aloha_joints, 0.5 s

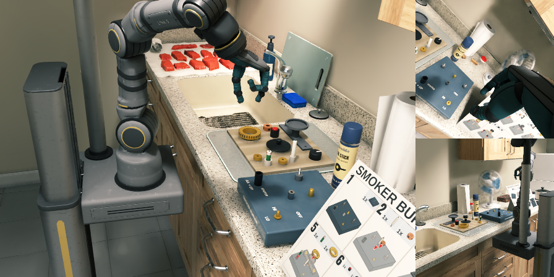R joints 18 -6 -45 78 28 88 -60, 281 -270 1280, 0 0 -100, 100 0 0, 14, tips 12 20 104, 13 58 105, 5 36 62. Torso joints 565. Base. Camera 7 -1032 1611, 21 86 -47, 97 -22 4
[0.309, -0.100, -0.786, 1.358, 0.497, 1.537, -1.039, 0.18, 0.012, 0.020, 0.104, 0.013, 0.058, 0.105, 0.005, 0.036, 0.062, 0.565, 0.000, 0.000, 0.000]

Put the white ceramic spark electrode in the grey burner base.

[0.310, -0.483, -0.428, 1.828, 0.236, 1.273, -0.757, 0.18, 0.012, 0.020, 0.105, 0.013, 0.059, 0.105, 0.005, 0.036, 0.062, 0.565, 0.000, 0.000, 0.000]
